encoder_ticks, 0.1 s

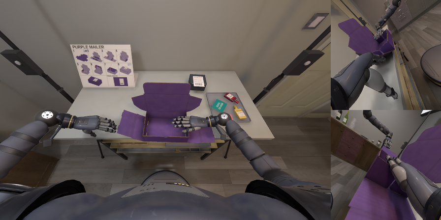R joints 9 35 -25 91 107 -71 -82, 402 -117 306, -8 55 -83, 7 84 54, 30, tips 55 104 75, 27 143 97, 4 154 102, -18 145 97, -39 122 87. L joints -15 63 4 105 -67 72 99, 362 325 373, 4 -25 -97, -14 96 -26, 96, tips 15 12 123, 21 -106 124, 4 -106 125, -13 -106 122, -28 -104 102. Torso joints 742. Base. Head 0 54. Camera 122 1 918, 58 0 -81, 0 -100 0
2155,2449,1768,3080,3262,1245,1120,30,55,104,75,27,143,97,4,154,102,-18,145,97,-39,122,87,1877,2765,2095,3241,1282,2866,3174,96,15,12,123,21,-106,124,4,-106,125,-13,-106,122,-28,-104,102,742,0,0,2048,2048,2668

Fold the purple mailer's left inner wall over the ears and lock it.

2157,2443,1764,3062,3261,1241,1118,31,57,103,76,27,143,97,4,154,102,-18,145,97,-41,121,87,1926,2713,2054,3234,1294,2881,3167,96,15,11,123,21,-105,124,4,-107,125,-13,-106,122,-28,-104,102,743,0,0,2048,2047,2667
